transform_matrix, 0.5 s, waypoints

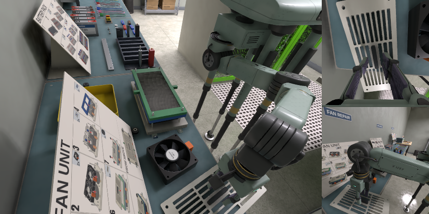R 516 533 49, 0 0 -100, 10 -100 0, 38. Base. Camera 768 625 513, -29 -65 -70, -94 31 9
matrix: 0.995 0.096 0.001 0.516 0.096 -0.995 -0.002 0.533 0.001 0.002 -1.000 0.049; gripper: 0.038
base: 0.000 0.000 0.000

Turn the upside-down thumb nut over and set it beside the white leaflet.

matrix: 0.546 -0.838 -0.001 0.589 -0.838 -0.546 -0.003 0.473 0.003 0.002 -1.000 0.137
